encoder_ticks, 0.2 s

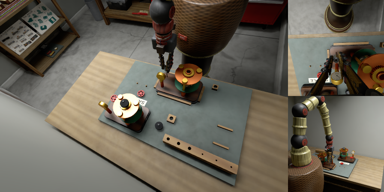R joints -12 10 48 107 1 15 -10, 425 82 128, 0 0 -100, -36 93 0, 19. Torso joints 401. Base. Camera 753 421 668, -22 -47 -85, -72 67 -19
1917,2160,2598,3262,2055,2219,1933,19,401,0,0,2048

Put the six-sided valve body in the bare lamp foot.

1915,2163,2603,3260,2052,2207,1944,14,401,0,0,2048
